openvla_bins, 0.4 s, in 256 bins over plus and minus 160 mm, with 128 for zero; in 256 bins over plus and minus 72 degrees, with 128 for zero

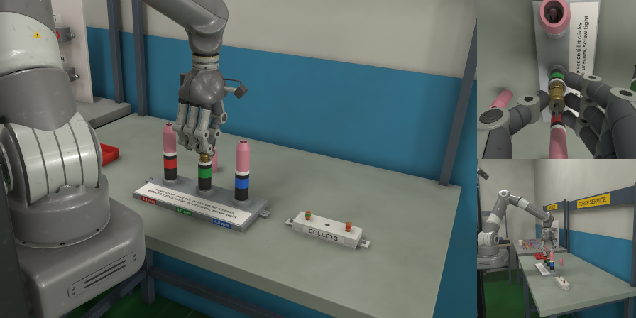R -78 -40 1103, -4 91 42, -54 33 -77, 19, tips 0 -22 176, 30 19 178, 0 20 178, -30 19 178. Camera 570, 3 -91 -41

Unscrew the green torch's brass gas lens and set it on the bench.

129 127 130 128 124 126 2 128 152 114 128 115 122 128 114 121 128 115 122
